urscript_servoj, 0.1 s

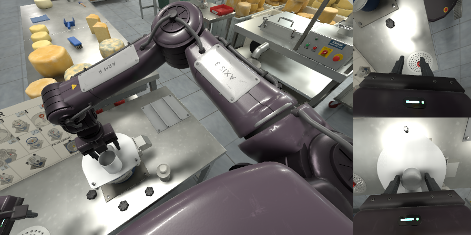R joints 104 1 -116 86 -65 16 -6, 466 38 181, 0 0 -100, 0 -100 0, 67. L joints 120 70 -132 126 -73 0 -153, 365 298 182, 0 0 -100, -90 43 0, 42. Torso joints 785. Base. Camera 119 -39 709, 51 -34 -79, -55 -84 0
servoj([1.8225, 0.0249, -2.0253, 1.4951, -1.1402, 0.2800, -0.0982]) # right
rq_move(100) # right
servoj([2.0867, 1.2147, -2.3057, 2.2009, -1.2699, -0.0082, -2.6695]) # left
rq_move(157) # left
set_torso([0.785])
set_base([0.000, 0.000, 0.0000])

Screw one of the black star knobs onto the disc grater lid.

servoj([1.8372, 0.0300, -2.0146, 1.5042, -1.1513, 0.2900, -0.0955]) # right
set_base([0.000, 0.000, -0.0001])
